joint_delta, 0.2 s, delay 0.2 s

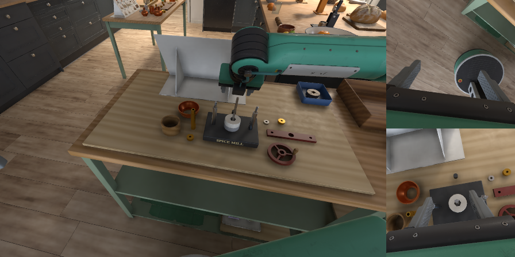R joints 107 51 -96 124 -112 94 95, 571 -251 205, 53 -23 -82, -40 -91 0, 68. L joints 98 81 -80 121 100 -104 42, 435 419 191, 0 0 -100, 0 -100 0, 110. Torso joints 535. Base. Camera 132 -17 527, 68 -15 -72, -21 -98 0

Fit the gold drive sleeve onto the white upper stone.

R486366497422506525580466 B500500500
